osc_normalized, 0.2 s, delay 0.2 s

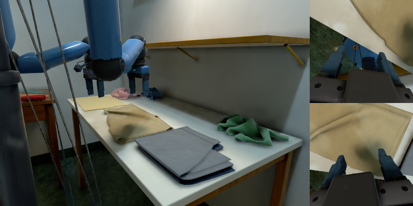R 423 -150 166, 6 0 -100, -25 -97 -1, 70. L 355 47 157, 6 0 -100, -25 -97 -1, 70. Base. Camera -402 -576 350, 89 37 -25, 39 -92 0

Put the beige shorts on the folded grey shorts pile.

[0.185, -0.001, -0.083, 0.007, 0.025, -0.132, -0.61, 0.051, -0.109, -0.087, -0.007, 0.029, -0.135, -0.56, 0.000, 0.000, 0.000]
